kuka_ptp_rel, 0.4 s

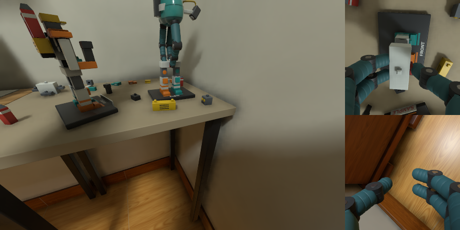R joints 41 -11 146 43 86 24 88, -127 -243 275, -62 -1 -78, 52 74 -42, 25, tips 0 -22 145, 12 21 147, -12 21 147. L joints 129 35 -89 74 -76 83 -97, 566 -15 889, 4 1 -100, -95 -30 -4, 24, tips 0 19 144, 12 -22 146, -12 -22 146. Torso joints 370. Base. Head -3 29. Camera 184 -4 918, 87 -4 -49, -4 -100 0

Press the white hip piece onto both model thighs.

R: PTP_REL {A1 0.12, A2 -0.02, A3 -0.02, A4 0.11, A5 -0.05, A6 0.14, A7 0.06}
R: GRIP(25.7)
L: PTP_REL {A1 -1.38, A2 -0.43, A3 -0.50, A4 -0.11, A5 -0.96, A6 -1.23, A7 -0.01}
L: GRIP(8.7)
